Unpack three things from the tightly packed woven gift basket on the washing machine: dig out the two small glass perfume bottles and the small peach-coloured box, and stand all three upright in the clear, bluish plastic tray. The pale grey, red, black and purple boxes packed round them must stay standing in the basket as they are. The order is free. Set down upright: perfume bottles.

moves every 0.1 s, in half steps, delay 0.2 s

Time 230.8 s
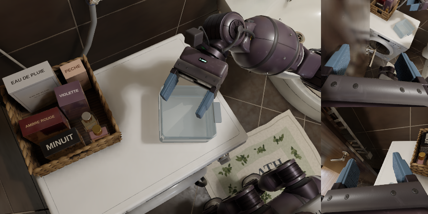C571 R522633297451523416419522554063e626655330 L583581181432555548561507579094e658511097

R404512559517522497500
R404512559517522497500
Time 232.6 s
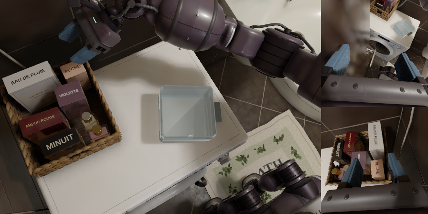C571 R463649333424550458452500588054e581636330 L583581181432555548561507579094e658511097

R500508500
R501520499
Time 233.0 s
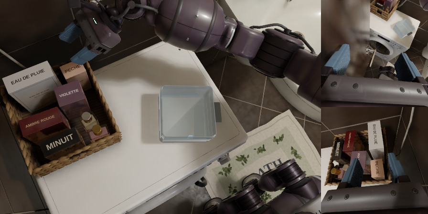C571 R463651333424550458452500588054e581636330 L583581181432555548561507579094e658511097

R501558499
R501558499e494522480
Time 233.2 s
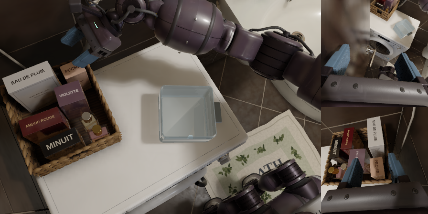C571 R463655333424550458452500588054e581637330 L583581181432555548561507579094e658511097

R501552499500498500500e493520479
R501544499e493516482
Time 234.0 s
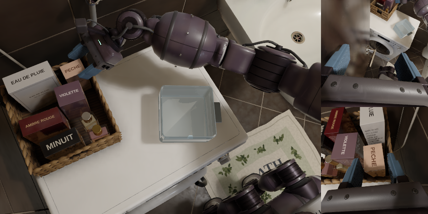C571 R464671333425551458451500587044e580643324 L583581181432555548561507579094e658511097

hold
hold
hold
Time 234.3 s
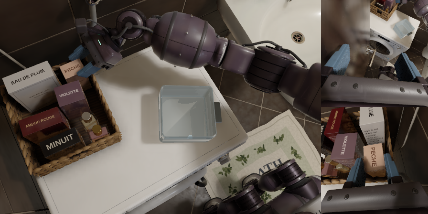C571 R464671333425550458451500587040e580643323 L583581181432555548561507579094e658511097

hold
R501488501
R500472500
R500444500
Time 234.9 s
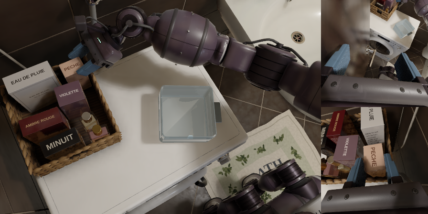C571 R464668333425551458451500587040e580642325 L583581181432555548561507579094e658511097

R500412500e501472521
R500414500e500472520
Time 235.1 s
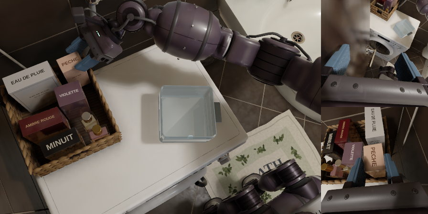C571 R464660333425551458451500587040e581640327 L583581181432555548561507579094e658511097

R506414497e504472521
R523420494499502501500
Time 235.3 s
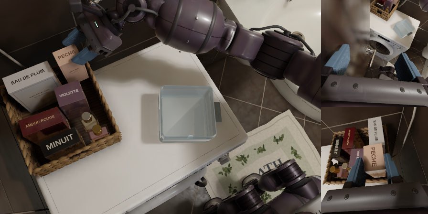C571 R464651333425551458451500587040e582637330 L583581181432555548561507579094e658511097

R544432490499506501500
R572458485500514500500
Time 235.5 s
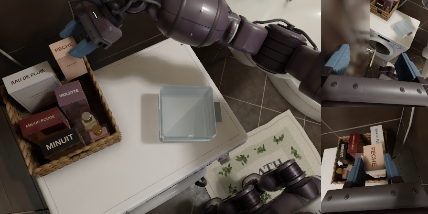C571 R465642333425551458451500587040e582634332 L583581181432555548561507579094e658511097

R592478479500520500500
R606494476499522501500e613530529
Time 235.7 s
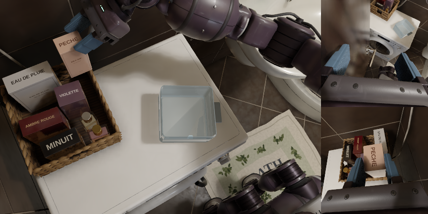C571 R470636332423550460454500589040e586632336 L583581181432555548561507579094e658511097

R610498475499520501500e610536515
R610502475499520501500
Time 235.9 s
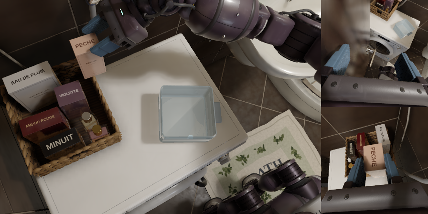C571 R480634329420551467462500592040e597633340 L583581181432555548561507579094e658511097

R608500475499520501500
R609500476500520500500
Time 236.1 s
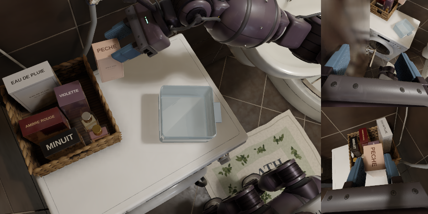C571 R492634327418550473469500595040e609637342 L583581181432555548561507579094e658511097

R609500476500520500500
R610502478499522501500
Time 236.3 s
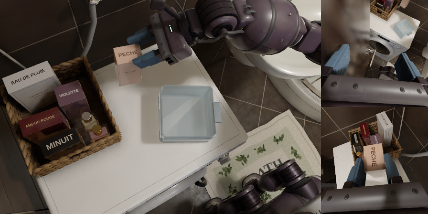C571 R503634324416550479476500597040e619640342 L583581181432555548561507579094e658511097

R608504478497522500500
R598516479499520499500
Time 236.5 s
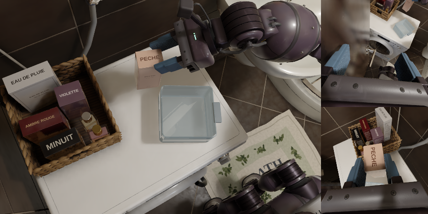C571 R514634322415550486483500599040e630643341 L583581181432555548561507579094e658511097

R583534482500518500500
R557558489500512500500
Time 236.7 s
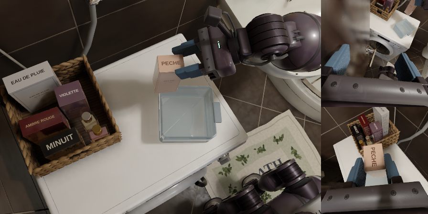C571 R525634319414550492491500600040e640647337 L583581181432555548561507579094e658511097

R530572493
R510564499
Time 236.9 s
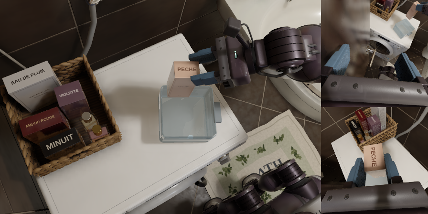C571 R533638318413550498497500600040e649650332 L583581181432555548561507579094e658511097

R503544500
R501522499
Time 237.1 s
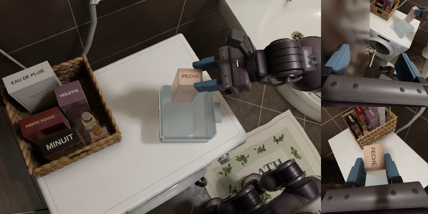C571 R536646317414550498498500600040e654654327 L583581181432555548561507579094e658511097

hold
R500500500
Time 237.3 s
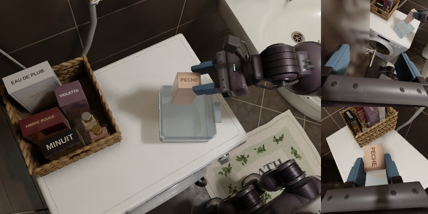C571 R536649317414550498498500600040e656655324 L583581181432555548561507579094e658511097

hold
R501500501
R501510501
R501524501
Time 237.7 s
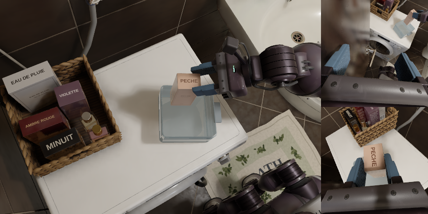C571 R536650317414551498498500600040e657656324 L583581181432555548561507579094e658511097

R500546503e516508484
R500564503500500503500e518510479
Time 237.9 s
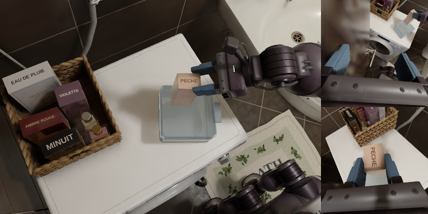C571 R536651317414551498498500600040e657656323 L583581181432555548561507579094e658511097

R501572504
R501566504
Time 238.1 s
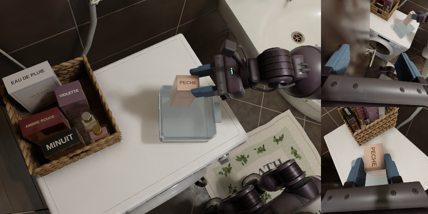C571 R536655317414550498498500600040e658657322 L583581181432555548561507579094e658511097

R500548503
R500532500
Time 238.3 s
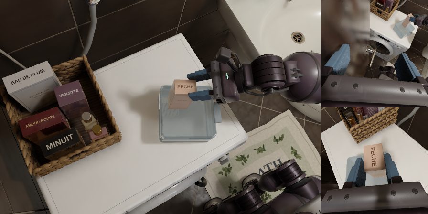C571 R536663318413550498498500600040e660658319 L583581181432555548561507579094e658511097

R500522500
R500518500500500500514
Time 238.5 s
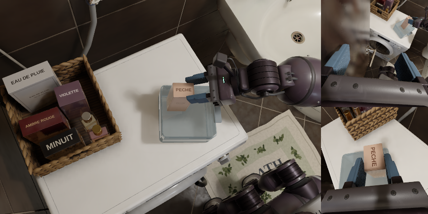C571 R536669318413550498498500600040e661659317 L583581181432555548561507579094e658511098

hold
R500506500
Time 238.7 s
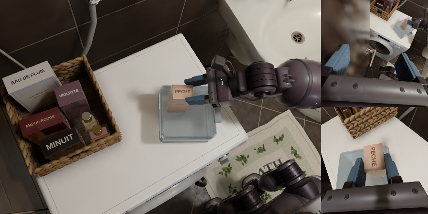C571 R536671318413550498498500600040e662660317 L583581181432555548561507579094e658511098

hold
hold
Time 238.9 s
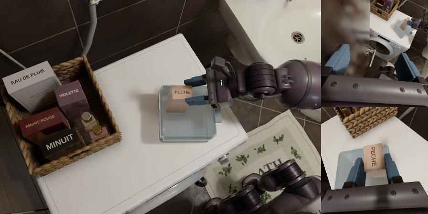C571 R536672318413550498498500600046e662660316 L583581181432555548561507579094e658511097

R501500499
hold
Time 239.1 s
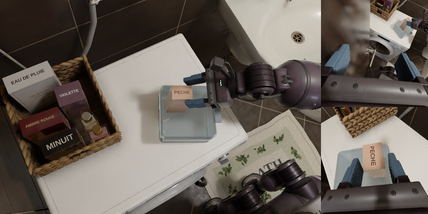C571 R536672318413550498498500600054e662660316 L583581181432555548561507579094e658511097

hold
hold
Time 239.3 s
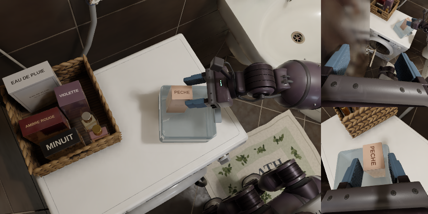C571 R536672318413550498498500600054e662660316 L583581181432555548561507579094e658511097

R500486500
R500472500
R492448497
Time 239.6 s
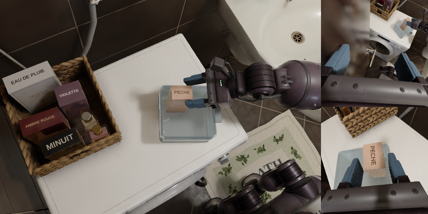C571 R536672318413550498498500600054e662660316 L583581181432555548561507579094e658511097

R480436491499502499500
R468450487497510492500
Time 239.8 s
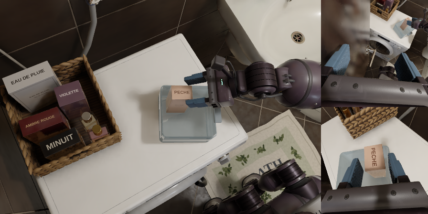C571 R536669318413550498498500600054e661659317 L583581181432555548561507579094e658511097

R459478487497522483483
R446494483496530479500e397540478
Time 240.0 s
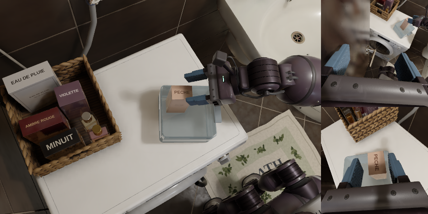C571 R534663317413550498498500600054e658660318 L583581181432555548561507579094e658511097

R436500479494532477500
R435502477494532477500
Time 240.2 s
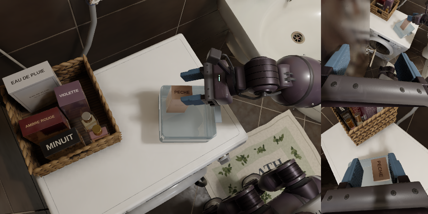C571 R530660316416555503505501600054e650663317 L583581181432555548561507579094e658511097

R438502477496530479500e388500504
R439502476496528479500e397454558
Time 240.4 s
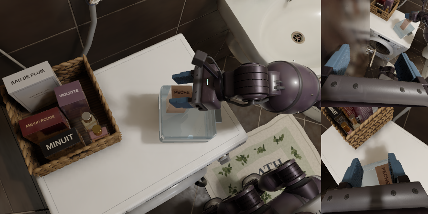C571 R524660314422561511517503599054e638667315 L583581181432555548561507579094e658511097

R439504476496528479500e395432576
R435504474496530482500e387428562
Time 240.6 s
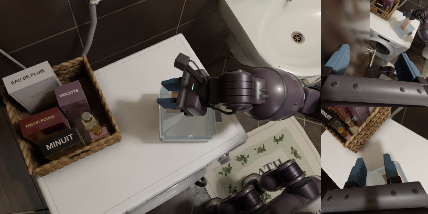C571 R517661311429567518527503596037e627668314 L583581181432555548561507579094e658511098

R425502470496534487500e380428541
R418500469497536494500e375428522
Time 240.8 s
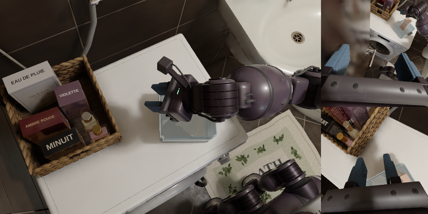C571 R511661309436573525537501593037e616661322 L583580181432555548561507579094e658511097

R417500470497538497500e377434501
R419500470499540499500e383444481
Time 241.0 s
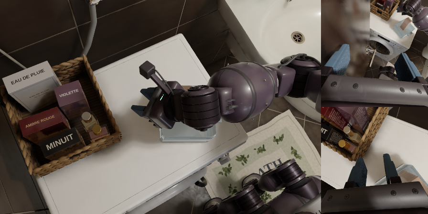C571 R503661306443576531548500588037e603654327 L583581181432555548561507579094e658511097

R421498469500540500500e390452466
R429502471500536500500e407464457
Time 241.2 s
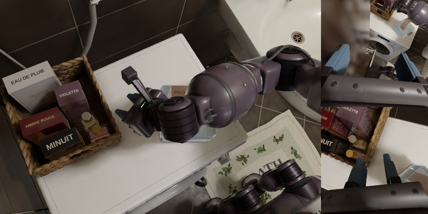C571 R494661303448577538560500580037e591647327 L583581181432555548561507579094e658511097

R444506477499528499500e427474457
R459512484497518500500e451484467
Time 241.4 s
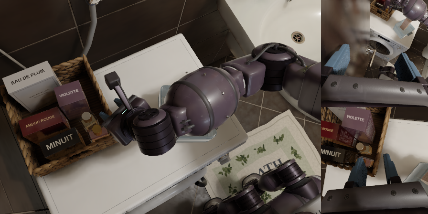C571 R486661300455577546571500571037e579642324 L583581181432555548561507579094e658511097

R475520489499508501500e475492480
R486518494
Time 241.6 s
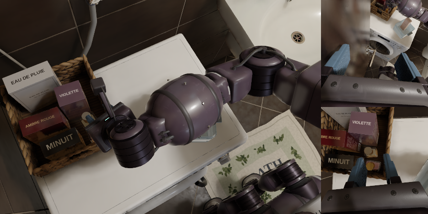C571 R480662298460577550578500562037e571639319 L583581181432555548561507579094e658511097

R494510497500500500500
hold
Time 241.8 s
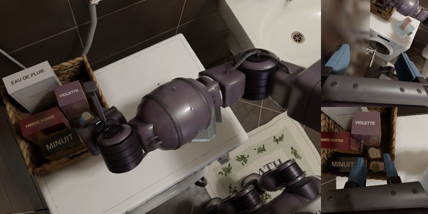C571 R477664296462577552581500559037e568638317 L583581181432555548561507579094e658511097

hold
hold
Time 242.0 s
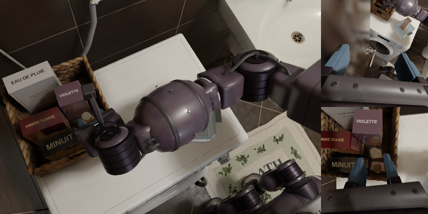C571 R476665296462577552581500559037e567638316 L583581181432555548561507579094e658511097

R500510500e499498504
R500522500e500494506
R500536500e499490507
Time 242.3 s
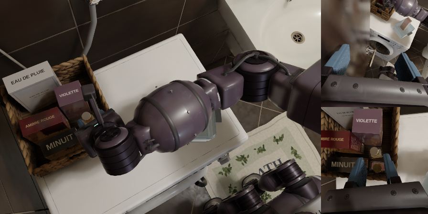C571 R476665296462577552581500559037e567638316 L583581181432555548561507579094e658511097

R499540499e497486508
R501540499e494486508
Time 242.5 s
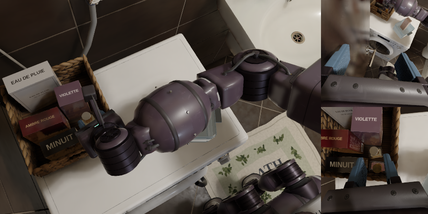C571 R476667296462577552581500559037e567637317 L583581181432555548561507579094e658511097

R501532499e494484508
R500524500e494484506
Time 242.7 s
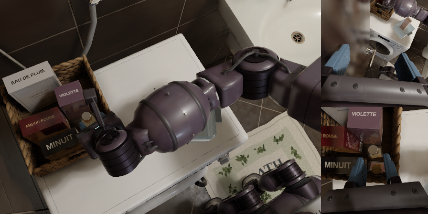C571 R476671296462577552581500559037e567636318 L583581181432555548561507579094e658511097

R500518500500500500463e496486504
R500512500e496488504
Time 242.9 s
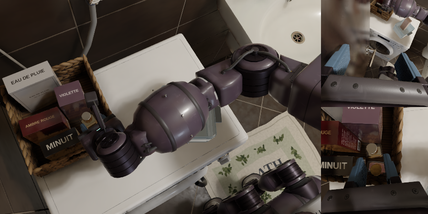C571 R476675296462577552581500559037e566635319 L583581181432555548561507579094e658511097

R500506500e496488504
Re496492504
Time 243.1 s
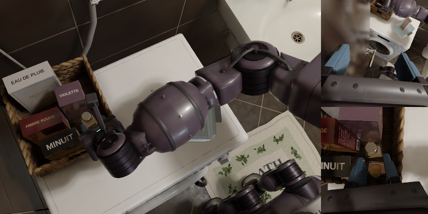C571 R476677296462576552581500559037e566633319 L583580181432555548561507579094e658511097

R500500500
hold
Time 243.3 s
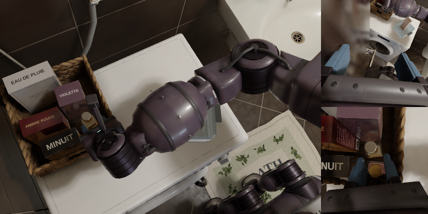C571 R476678296462576552581500559033e565632319 L583581181432555548561507579094e658511097

hold
hold
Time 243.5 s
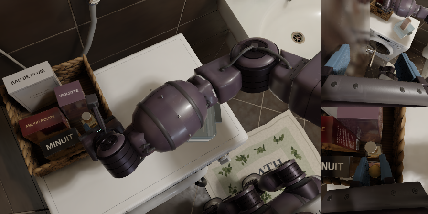C571 R476678296462576552581500559023e565631320 L583581181432555548561507579094e658511097

hold
R500490500
R501476499e494474511
R500450500e487446521
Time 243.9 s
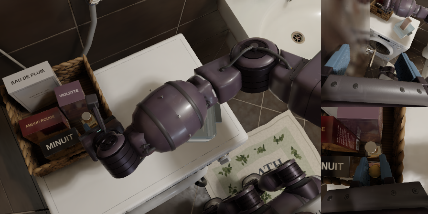C571 R476678296462576552581500559022e565631320 L583581181432555548561507579094e658511098

R500432500e483428525
R500420500e486434523
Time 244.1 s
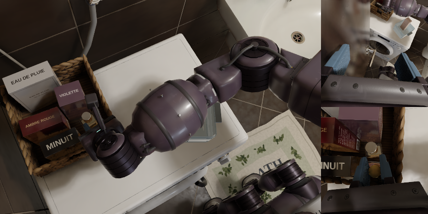C571 R476676296462577552581500559022e565630320 L583581181432555548561507579094e658511097

R501420501
R504420501
